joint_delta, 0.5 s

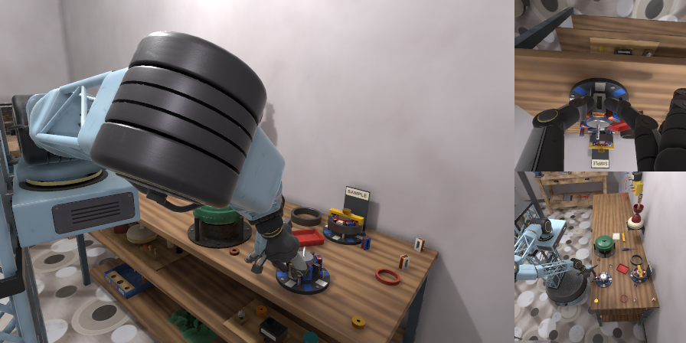R joints 88 80 60 135 -131 40 -38, 543 -185 68, 47 12 -87, -24 97 1, 16, tips 0 -23 175, 30 122 159, 0 17 177, -30 122 160. Torso joints 632. Base. Camera 12 -741 583, 57 77 -29, 81 -59 3

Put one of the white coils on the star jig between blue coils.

R486501503489507500502499t500502500i500503498m500502501r500503498 B500500500
